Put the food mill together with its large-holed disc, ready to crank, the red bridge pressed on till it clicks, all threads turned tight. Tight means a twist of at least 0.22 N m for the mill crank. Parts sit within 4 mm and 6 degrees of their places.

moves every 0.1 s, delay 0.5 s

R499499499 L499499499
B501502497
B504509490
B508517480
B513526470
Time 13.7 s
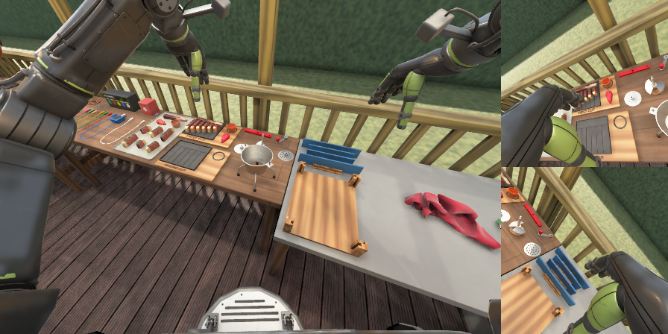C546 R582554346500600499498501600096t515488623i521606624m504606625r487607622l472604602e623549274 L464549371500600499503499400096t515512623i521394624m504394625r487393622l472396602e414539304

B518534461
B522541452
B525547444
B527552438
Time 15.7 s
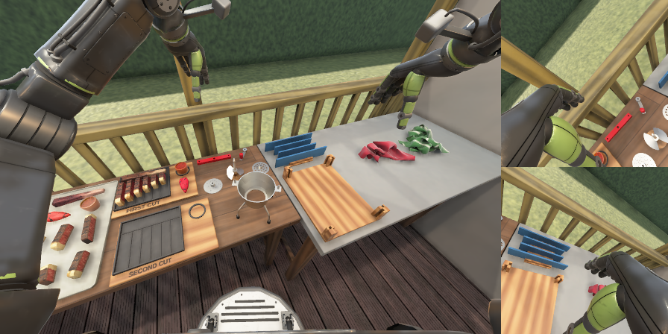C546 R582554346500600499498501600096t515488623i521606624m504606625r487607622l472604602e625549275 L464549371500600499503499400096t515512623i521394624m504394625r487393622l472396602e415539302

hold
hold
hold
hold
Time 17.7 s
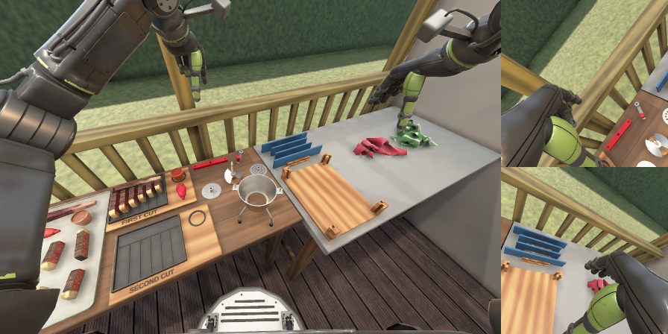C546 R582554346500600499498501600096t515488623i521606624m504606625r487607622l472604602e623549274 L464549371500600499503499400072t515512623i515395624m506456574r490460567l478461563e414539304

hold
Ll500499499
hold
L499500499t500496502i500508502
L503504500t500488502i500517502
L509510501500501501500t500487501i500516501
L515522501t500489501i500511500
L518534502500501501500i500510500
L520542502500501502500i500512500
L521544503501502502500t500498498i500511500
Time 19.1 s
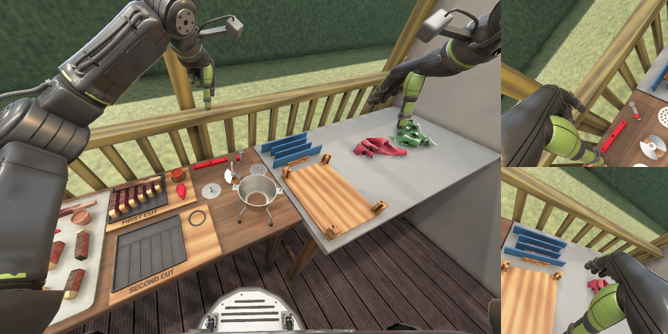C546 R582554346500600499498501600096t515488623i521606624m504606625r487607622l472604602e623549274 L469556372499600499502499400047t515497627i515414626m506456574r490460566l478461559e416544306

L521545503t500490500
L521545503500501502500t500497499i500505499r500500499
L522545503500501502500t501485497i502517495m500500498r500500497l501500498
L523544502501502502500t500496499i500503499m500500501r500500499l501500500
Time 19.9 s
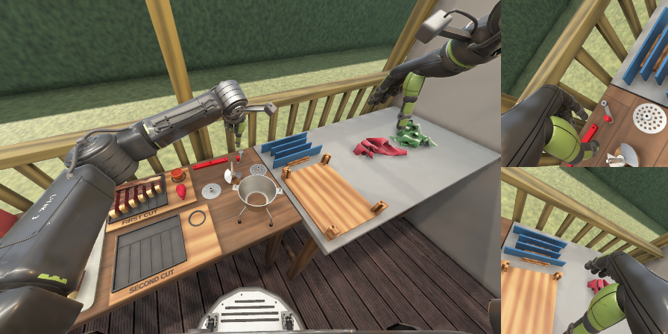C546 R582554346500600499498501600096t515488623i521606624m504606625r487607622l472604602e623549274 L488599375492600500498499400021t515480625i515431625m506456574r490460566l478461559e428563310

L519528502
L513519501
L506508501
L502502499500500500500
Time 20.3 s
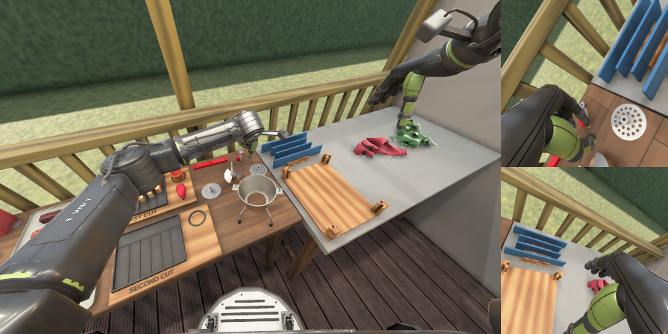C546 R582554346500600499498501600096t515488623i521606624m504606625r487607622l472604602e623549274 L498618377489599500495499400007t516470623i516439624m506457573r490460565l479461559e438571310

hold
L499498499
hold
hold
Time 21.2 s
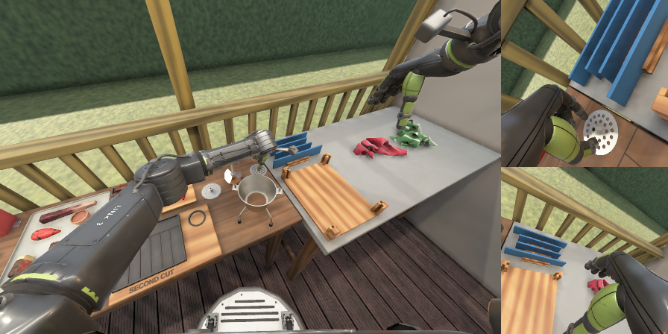C546 R582554346500600499498501600096t515488623i521606624m504606625r487607622l472604602e622549274 L507632379486599501493500400018t515476624i515430626m506457574r490460566l479461559e450577309

L499507500
L498514500
L498516499
L499511499
L500506499
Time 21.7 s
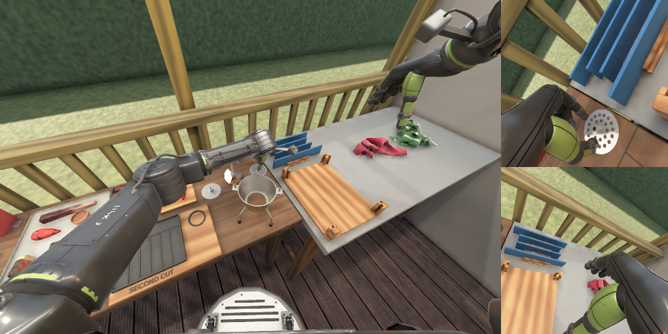C546 R582554346500600499498501600096t515488623i521606624m504606625r487607622l472604602e622549274 L507631379486599501493500400018t515476624i515430626m506457574r490460566l479461559e449577309

hold
hold
L499498499
Lt500495500i500505500
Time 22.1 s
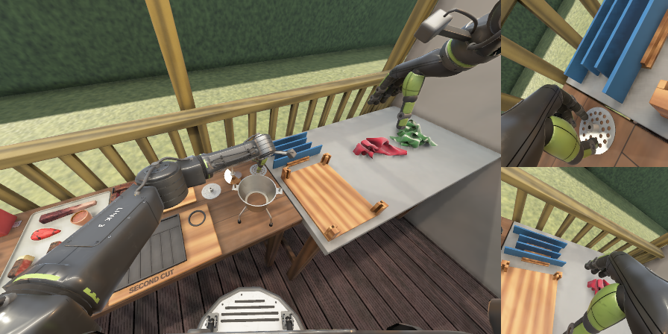C546 R582554346500600499498501600096t515488623i521606624m504606625r487607622l472604602e622549274 L506636379486599501493500400018t515476624i515430626m506457574r490460566l479461559e450579308

hold
Li500505500
Lt500496500i500506500
hold
Lt500497501i500506500
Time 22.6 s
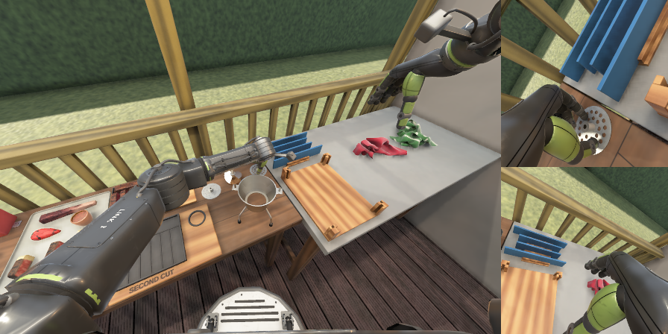C546 R582554346500600499498501600096t515488623i521606624m504606625r487607622l472604602e622549274 L507638379486599501493500400018t515476624i515430626m506457574r490460566l479461559e450580308

Lt500497500i501506500
Lt500500499i500502500
Lt501493498i501507497m500500499r500500499
Lt501486496i502513495m500500497r500500497l500500497
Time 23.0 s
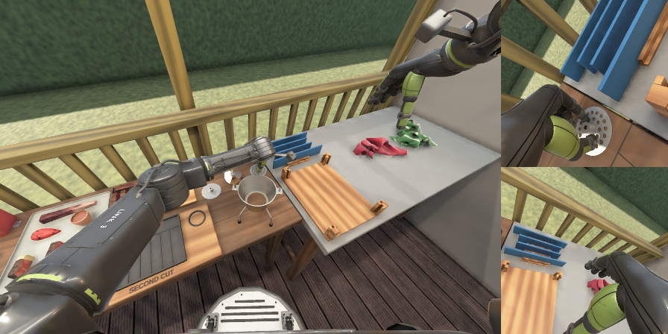C546 R582554346500600499498501600096t515488623i521606624m504606625r487607622l472604602e622549274 L507638379486599501493500400008t515470624i516437626m506457574r490460566l479461559e450580308

Lt502482494i503516493l501500497
Lm500500497r500500497
Lt502483494i503516494m500500497r500500497l501499498
Lm500500497l501500498
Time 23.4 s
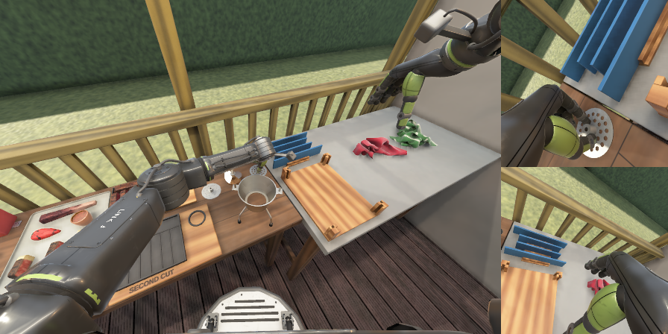C546 R582554346500600499498501600096t515488623i521606624m504606625r487607622l472604602e622549274 L507638379486599501493500400006t515470624i516441626m506457574r490460566l479461559e450580308

Lm500500497r500500497l500500498
hold
Lt502484495m500500497r500499497l500500498
hold
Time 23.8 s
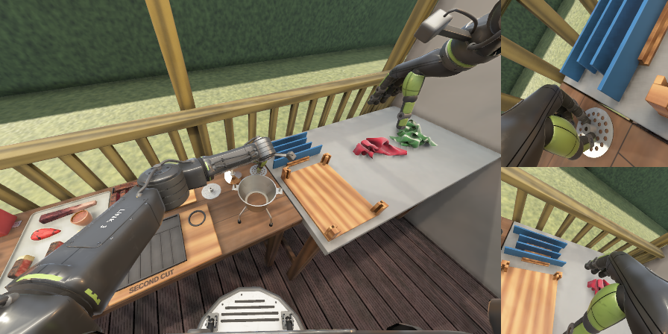C546 R582554346500600499498501600096t515488623i521606624m504606625r487607622l472604602e622549274 L507638379486599501493500400004t515468624i516442625m506456571r490460562l479461556e450580308

L499497499m500500497r500499498l500499498
L499492499
L499486499
L499482499m500499499r500499499l500499499
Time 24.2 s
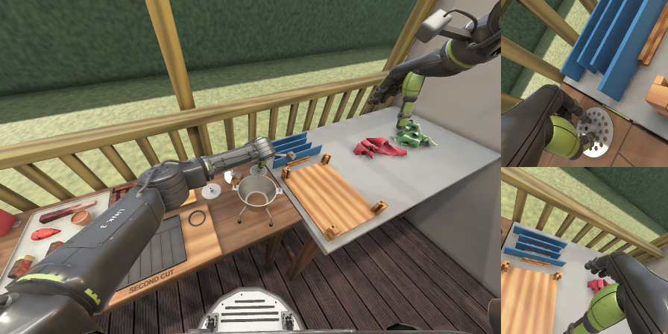C546 R582554346500600499498501600096t515488623i521606624m504606625r487607622l472604602e622549274 L507638379486599501493500400004t515467624i518441625m506456567r490460559l479460554e450580308

L499481499
L499486499
Lt503483495r499498499
L499499499500500501500
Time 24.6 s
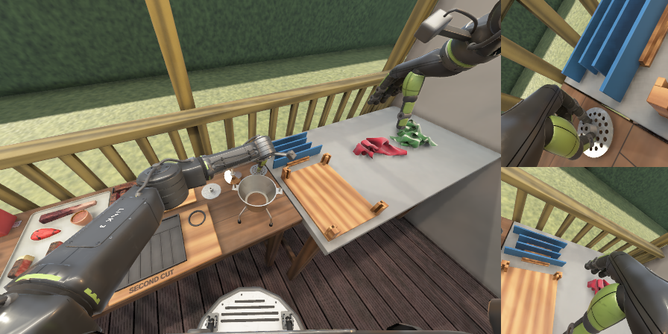C546 R582554346500600499498501600096t515488623i521606624m504606625r487607622l472604602e622549274 L507636379486599501493500400004t515468624i518442625m506456564r490459557l478459552e450579308

hold
hold
L499489496e497493502
L498478493e494488504
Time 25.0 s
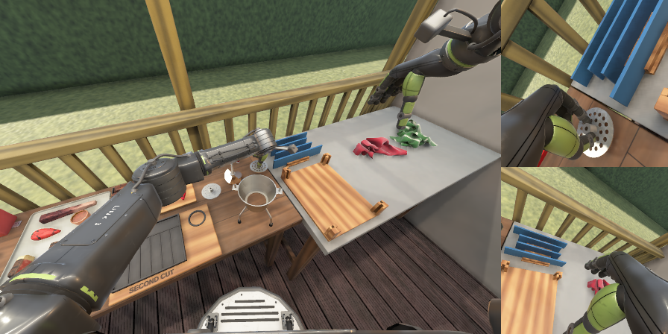C546 R582554346500600499498501600096t515488623i521606624m504606625r487607622l472604602e622549274 L507630379486599501493500400004t515468624i518441625m506455563r490458556l478458551e449577309

L498467488501500500500e490485504
L498459484e489483504
L497456480e489481504
R499499499 L497456476500500501500e490481503
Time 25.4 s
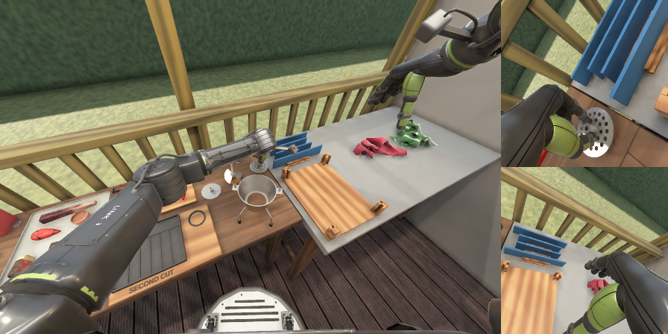C546 R582554346500600499498501600096t515488623i521606624m504606625r487607622l472604602e622549274 L507630378485599501493500400004t516467624i518441626m506455563r490457556l478458551e449577309

L497458472e489481502
L497462469501500500500
L496466464501500500500t504484494
L496472459500500501500
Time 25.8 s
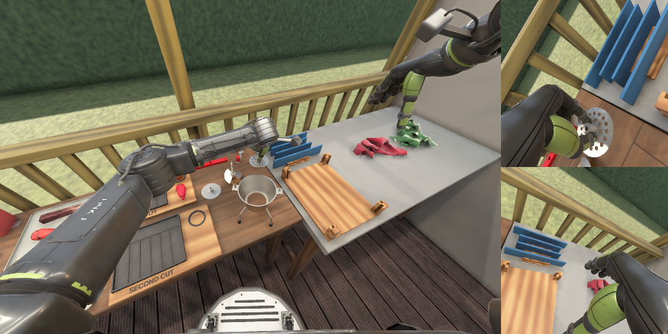C546 R582554346500600499498501600096t515488623i521606624m504606625r487607622l472604602e622549274 L506616373486599502493501400004t516467624i518441626m506455563r490457556l478458551e444570310

L496482455500500501500e492487500
L496493453e490478500
L495505454500500501500e491473499
L495516458e497481499
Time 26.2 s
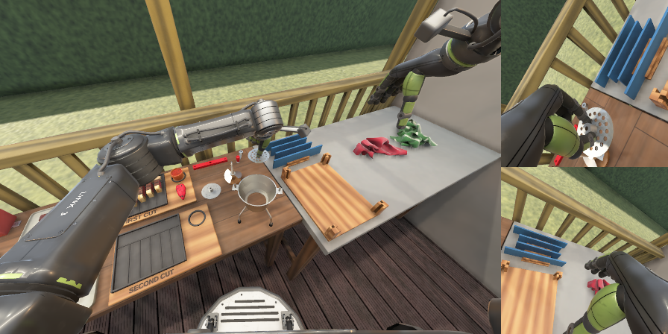C546 R582554346500600499498501600096t515488623i521606624m504606625r487607622l472604602e622549274 L505599361485599503493503400004t516467624i518441626m506455563r490457556l478458551e439563311

L496521468e498499500
L498521480e502509501
L499520489e502511501
L499516494
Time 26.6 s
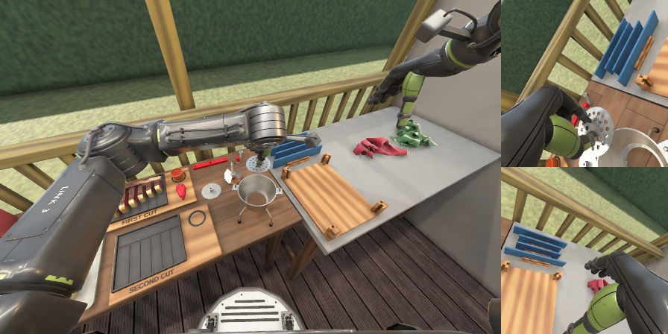C546 R582554346500600499498501600096t515488623i521606624m504606625r487607622l472604602e622549274 L504593343484599505493504400004t518467624i518441626m506455563r490457556l478458551e434557311

L499508497
hold
hold
L500499499t501484495i501517493
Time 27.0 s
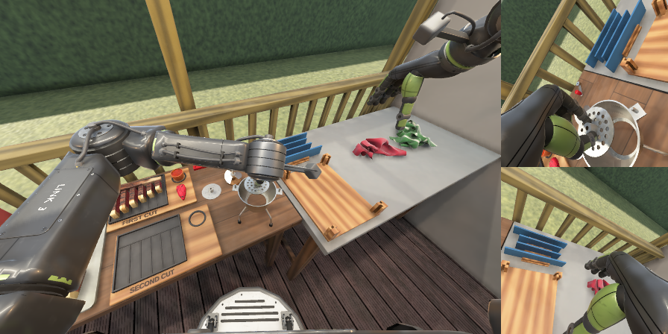C546 R582555346500600499498501600096t515488623i521606624m504606625r487607622l472604602e623549274 L503603331484599504493503400004t518467624i518441626m506455563r490457556l478458551e433555311

L500501499
L500508499501500501500
L501516500
L501523500
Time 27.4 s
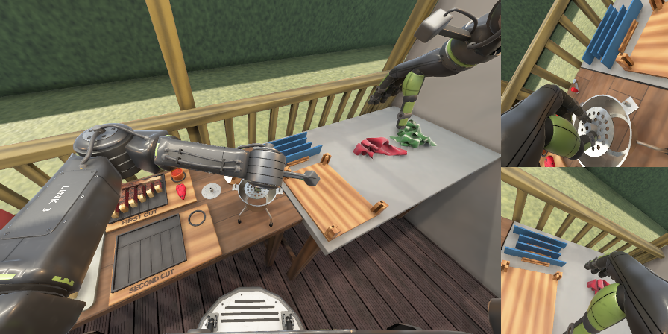C546 R582554346500600499498501600096t515488623i521606624m504606625r487607622l472604602e622549274 L503606330483599504493503400004t518467624i518441626m506455563r490457556l478458551e433556311

L500526499
L499523499
L499518499
L499514499t500483495i503516494e501504500
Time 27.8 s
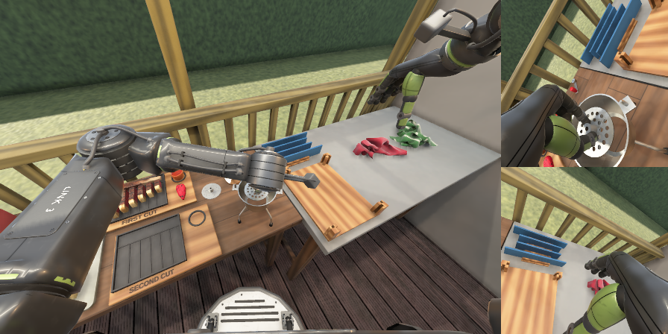C546 R582554346500600499498501600096t515488623i521606624m504606625r487607622l472604602e623549274 L503608330483598505493504400004t518468624i516442625m506455563r490457556l478458551e433557311

L500510499e502503500
L499505499
L499501499
hold
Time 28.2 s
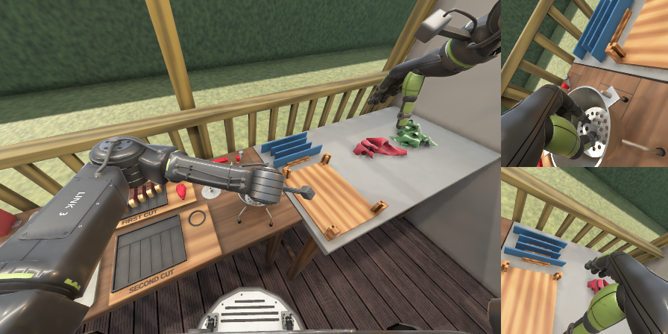C546 R582554346500600499498501600096t515488623i521606624m504606625r487607622l472604602e622549274 L504619330482598505493504400004t518468624i516442625m506455563r490457556l478458551e434563311

hold
R490499501500498500500t500511501i500489501m500488500r500488500l500491504 Lt500492497i501509497
R479501503500496500500 Lt501500500i500501500
R466505505500494500500t500513501i500487500m500488500r500489500 Lt500502500i500498500
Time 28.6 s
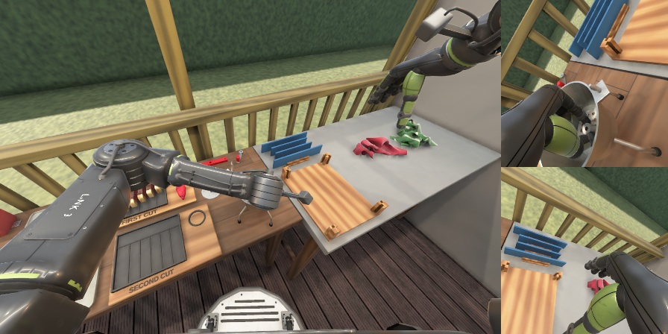C546 R582554346500600499498501600096t515488623i521606624m504606625r487607622l472604602e622549275 L504623330482598505493504400004t517467624i516441625m506455563r490457556l478458551e435565311

R457508507500492500500t500512500i500489500m500488500r500489500l501492503 Lt500504500i500496500
R452512508500491500500t500512500i500488500m500488500r500488500l501481503 Lt500507500i500492500m500500502r500501502l500501501
R450515508500490500500t500511500i500488500m500488500r500489500l500481502 L499497499t499507500i499492500m500501505r501504503l501503503
R450518507501490500500t500511500i500488500m500488500r500488500l500486500 L499488499500501499500t499503500i499495500m500501504r500501505l501502505
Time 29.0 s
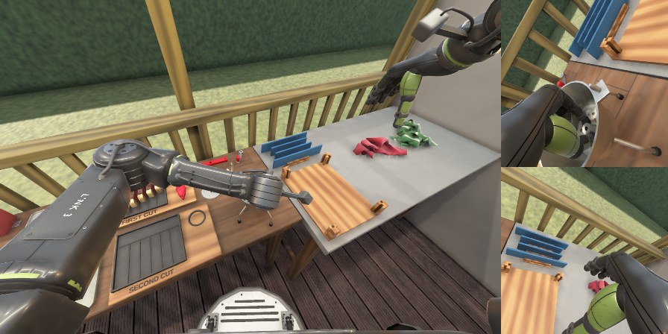C546 R579554347500600499496501600090t515494624i521598626m504599625r488599622l472599605e622549275 L504623330482598505493504400005t516468624i516441626m506455563r490457556l478458551e434565311

R452520507501490500500t500510500i500488500m500488500r500488500l500495500 L498476500499503498500t499500500m500501507r500501504l501501503
R453521507500490500500t500509500i500495500m500495500r500493500l500497500 L493462500499506498500m500502504r500499505l500500502
R453522508500490500500t500502500i500496500m500495500r500495500 L486453500499507497500m500501504l500500502e474472497
R453523508501490500500t500503500r500497500 L476451501498508496500m500500502r500500503
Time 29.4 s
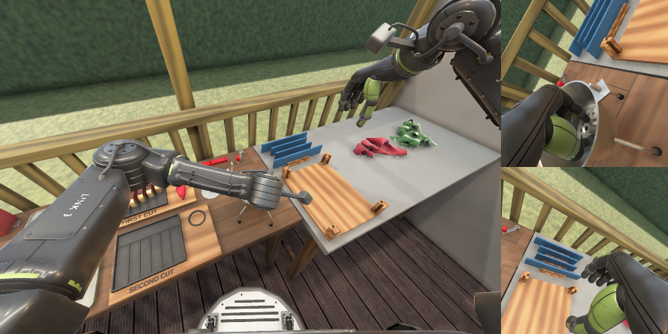C546 R561558350500600499484501599060t515509624i521583625m504584625r488585622l473582609e616549284 L504623330482598505493504400014t516474624i516434626m506455564r490458557l478459552e435565311

R454525507501490500500t500504499i500497499m500498499 L467454502498508496500r500500502l501500502
R454526507500491501500t501516496i500491498m500496498 L458463503498508496500m500499502l501500502
R455527507500491500500t500505499i500497500m500498500 L451472503498508497500r500501501
R456527507501490500500t501510498i500495499m500497500 L446481504498508497500r500501501l500500502
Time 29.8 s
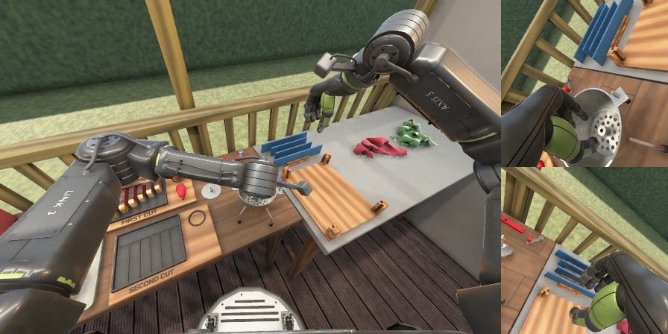C546 R541568353500600499469501595036t515521625i521571625m504572625r488573622l472573609e608552293 L502611330485599505487503401016t515475624i515431626m506458571r490459563l478461556e431561311

R456527507501490500500t499493502i500505501m500502501 L445487504498508496500l500500501e442501458
R457528507500490500500 L445493504498508496500e446503453
R458529507500490501500 L449497504498508497500
R460530507501490501500 L460500502499506498500
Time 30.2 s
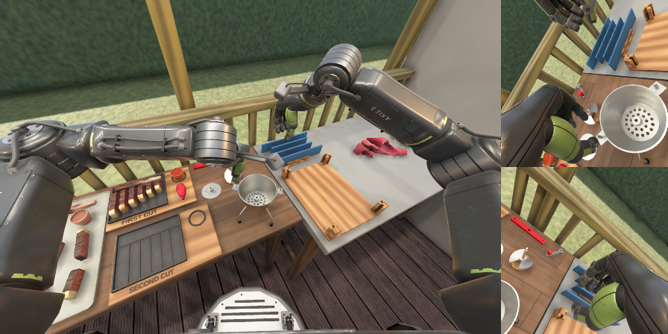C546 R522579357500600499456501590021t516531623i521565624m504568624r488570622l472572609e597557302 L487593332492600503476501403016t515475624i515431626m506457573r490459565l479461558e412551305

R461531506501491500500 L473500502499504498500
R464531506501491500500 L487499501
R468530506500491501500
R478524504500493501500
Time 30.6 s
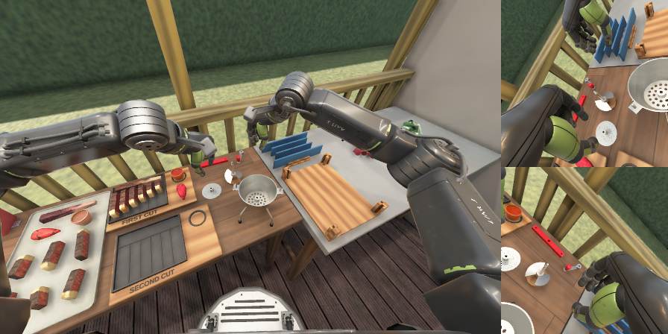C546 R503592360501600499443501582028t515526624i521568625m504569625r488570622l472572609e585562308 L465589333498600501464501407016t515475624i515431626m506457574r490460566l479461560e388552287

R487517501501496500500
R495509500
hold
R501498499500500501500
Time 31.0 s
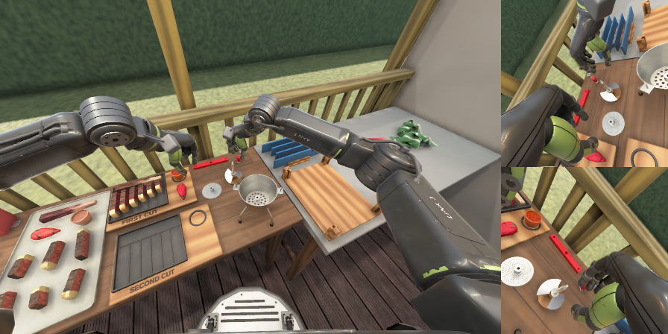C546 R488604363501600500433501574030t514525624i521569625m504569625r488570622l472572609e572568312 L455589334500600500459500409016t515475624i515431626m506457574r490460566l479461560e379554276

hold
hold
hold
hold
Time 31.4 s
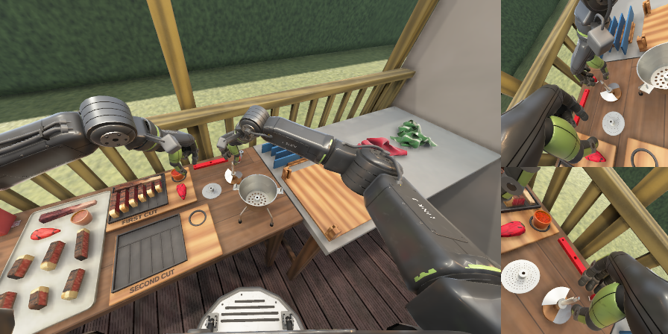C546 R481612364501600500428501569030t514525624i521569625m504569625r488570622l472572609e566572312 L455589334500600500459500409016t515475624i515431626m506457574r490460566l479461560e379554276

R501498499 L502499499
R502497498 L503500499
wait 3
R502507499
R503515499
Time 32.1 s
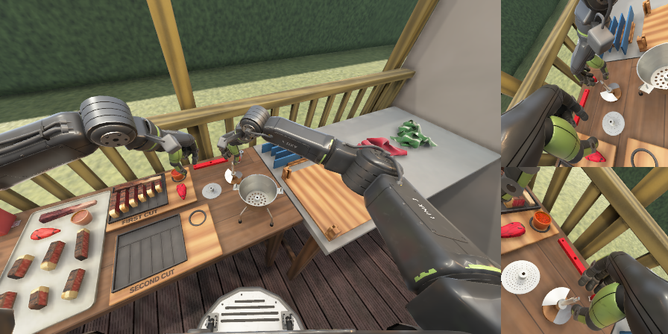C546 R481612364500600500428500569030t514525624i521569625m504569625r488570622l472572609e566572312 L455589334500600500460500409016t515475624i515431626m506457574r490460566l479461560e379554276

R503520499
R503520499
R502516499
R501511499
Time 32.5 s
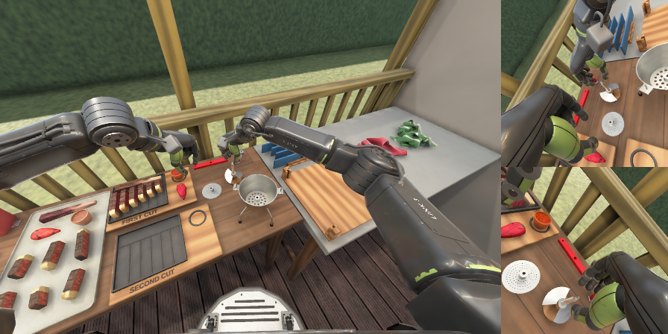C546 R481612364500600500428500569030t514525624i521569625m504569625r488570622l472572609e566572312 L455589334500600500459500409016t515475624i515431626m506457574r490460566l479461560e379554276

R500505499
R501501499
hold
hold
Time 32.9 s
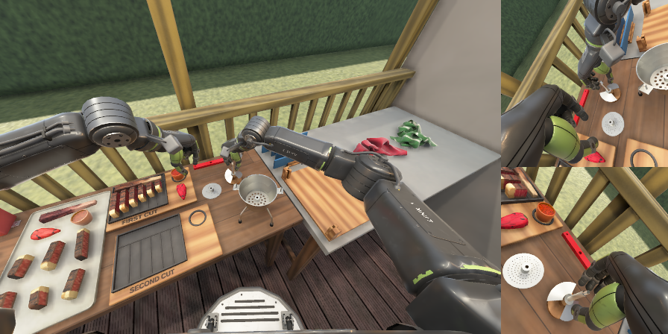C546 R482620364500600500428500569030t514525624i521569625m504569625r488570622l472572609e567576311 L455589334500600500460500409016t515475624i515431626m506457574r490460566l479461560e379554276

Rt501508500i500496500m500496500
Rt499507501i501496501m499496501
Rt499508500i501496500m499496501
Rt500510499i501496500m500496501
Rt502511498i500496500m500495500
Ri500496500m500495499
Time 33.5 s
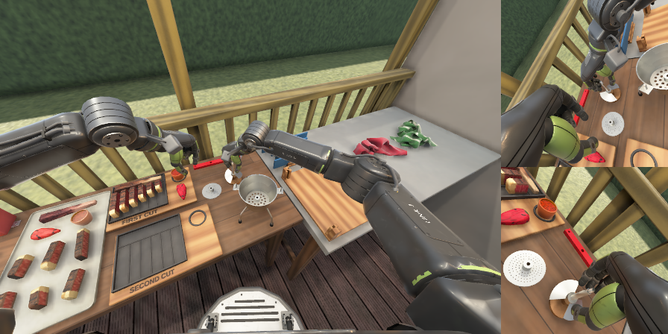C546 R482623364500600500428500569030t514525624i521569625m504569625r488570622l472572609e567577310 L455589334500600500460500409016t515475624i515431626m506457574r490460566l479461560e379554276

Rt501505499i499496500m500494498
Ri499496500m501494499
Rt500502500i499496500m501495499
Rt501505499i500495499m501494499
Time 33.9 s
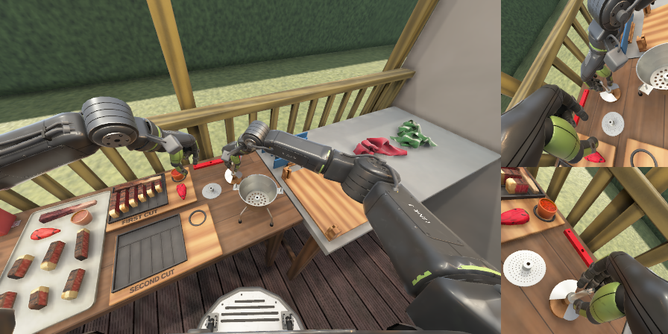C546 R482623364500600500428500569015t514535625i522564626m503564626r488570622l472572609e567577310 L455589334500600500460500409016t515475624i515431626m506457574r490460566l479461560e379554276

Rt501507498i500493498m501493497
Rt501509497m500493496
R501498499m500492496
R501492499t499509497
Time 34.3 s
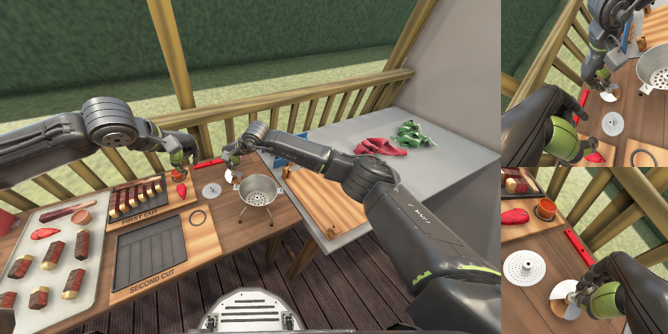C546 R482623364500600500428500569003t516542623i521560626m504558625r488570622l472572609e567577310 L455589334500600500460500409016t515475624i515431626m506457574r490460566l479461560e379554276

R501486499m500493496
R500480499
R500480499
R500486499
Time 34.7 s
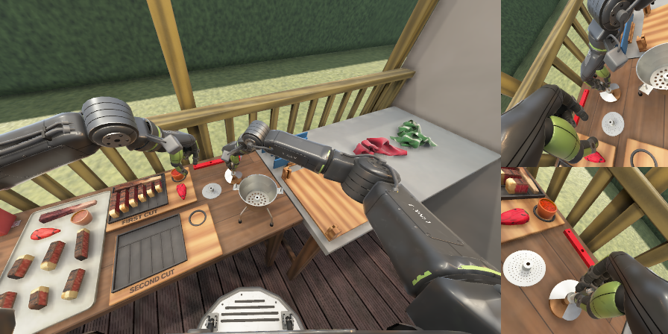C546 R482623364500600500428500569000t516541624i522557626m504555625r488570622l472572609e567577310 L455589334500600500460500409016t515475624i515431626m506457574r490460566l479461560e379554276

hold
hold
hold
hold
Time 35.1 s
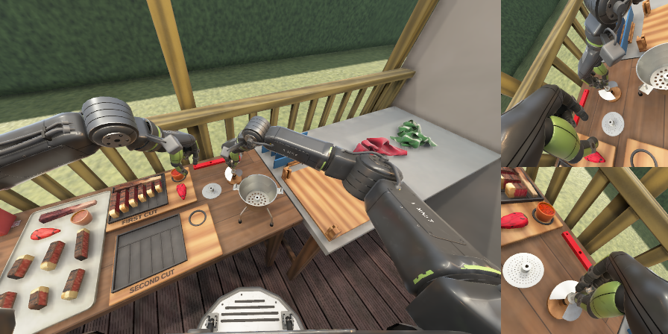C546 R482618364500600500428500569000t516542624i522557626m503551622r488570622l472572609e567575311 L455589334500600500460500409016t515475624i515431626m506457574r490460566l479461560e379554276

R503490497500501500500
R505480493500502501500
R508469489
R510464485500502501500
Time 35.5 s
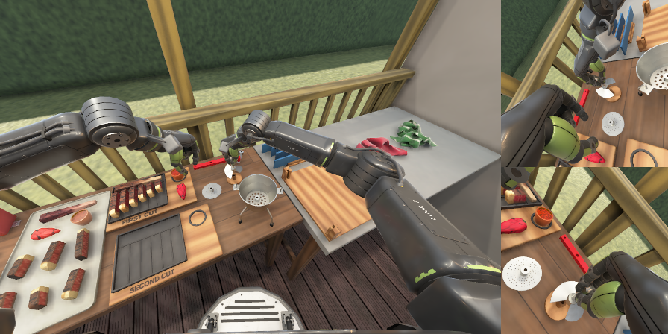C546 R482615364500600500428500569000t515543624i522557626m503550622r488570622l472572609e567573311 L455589334500600500460500409016t515475624i515431626m506457574r490460566l479461560e379554276

R512461483500503501500e514487499
R513462481500503502500
R514464479499503502500
R516466476499503501500
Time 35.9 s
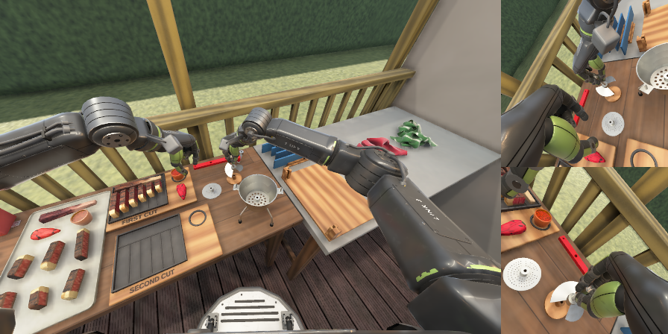C546 R483611362500600500429500570000t515543624i522557626m503550622r488570622l472572609e568572311 L455589334500600500460500409016t515475624i515431626m506457574r490460566l479461560e379554276

R517470473499503501500
R519473471499503501500
R521481468499503501500
R523490466500503501500
